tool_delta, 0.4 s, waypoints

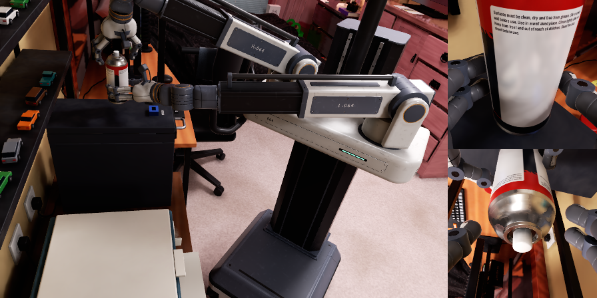R -270 415 990, -20 91 35, -87 0 -50, 76, tips 0 -47 145, 12 46 146, -12 48 146. L -264 510 987, -85 21 49, 50 0 87, 59, tips 0 40 145, 12 -36 146, -12 -36 146. Camera 832, 8 58 81, 99 -13 0

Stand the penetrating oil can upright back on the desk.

R512500528500500500490t500503500i500492500m500492500 L501500500500500500485t500469492i500525494m500525494
